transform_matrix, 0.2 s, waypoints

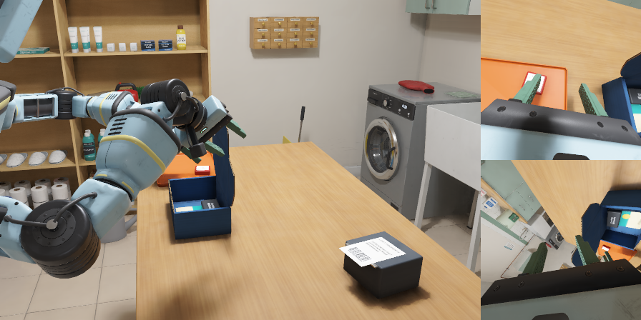R 671 -67 279, 66 47 -59, -72 18 -67, 56. L 641 391 92, 72 -9 -69, -11 -99 1, 74. Base. Camera 510 -982 573, 19 92 -34, 98 -20 0
right matrix: 0.208 -0.723 0.658 0.671 -0.863 0.181 0.471 -0.067 -0.460 -0.667 -0.587 0.279; gripper: 0.056
left matrix: 0.685 -0.109 0.720 0.641 -0.067 -0.994 -0.087 0.391 0.726 0.011 -0.688 0.092; gripper: 0.074
base: 0.000 0.000 0.000

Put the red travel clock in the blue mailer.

right matrix: 0.203 -0.815 0.543 0.648 -0.885 0.085 0.457 -0.063 -0.418 -0.574 -0.704 0.291
left matrix: 0.669 -0.153 0.728 0.645 -0.095 -0.988 -0.120 0.435 0.737 0.011 -0.675 0.080
